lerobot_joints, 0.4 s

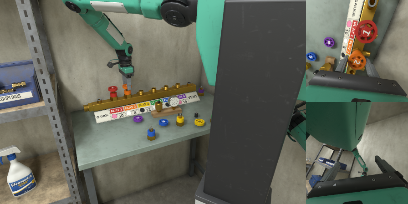R joints -39 1 -19 121 116 -88 50, 158 25 332, -13 79 60, 90 -16 41, 110. L joints 42 98 -86 98 90 -46 -32, 319 670 152, 0 0 -100, 55 83 1, 53. Torso joints 880. Base. Camera -581 -16 609, 77 45 -45, 49 -87 -2
{"right_j1.pos": -38.7, "right_j2.pos": 1.1, "right_j3.pos": -18.9, "right_j4.pos": 121.3, "right_j5.pos": 116.5, "right_j6.pos": -87.6, "right_j7.pos": 50.0, "right_grip.pos": 100, "left_j1.pos": 42.3, "left_j2.pos": 97.8, "left_j3.pos": -85.6, "left_j4.pos": 98.3, "left_j5.pos": 89.6, "left_j6.pos": -46.4, "left_j7.pos": -32.4, "left_grip.pos": 48, "t1.pos": 879.7, "forward.pos": 0.0, "left.pos": 0.0, "turn_left.pos": 0.0}

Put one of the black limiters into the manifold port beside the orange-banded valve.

{"right_j1.pos": -38.7, "right_j2.pos": 1.1, "right_j3.pos": -18.9, "right_j4.pos": 121.2, "right_j5.pos": 116.4, "right_j6.pos": -87.6, "right_j7.pos": 49.9, "right_grip.pos": 100, "left_j1.pos": 42.4, "left_j2.pos": 98.1, "left_j3.pos": -85.3, "left_j4.pos": 98.5, "left_j5.pos": 89.8, "left_j6.pos": -46.8, "left_j7.pos": -32.5, "left_grip.pos": 58, "t1.pos": 879.8, "forward.pos": 0.1, "left.pos": -0.1, "turn_left.pos": 0.0}
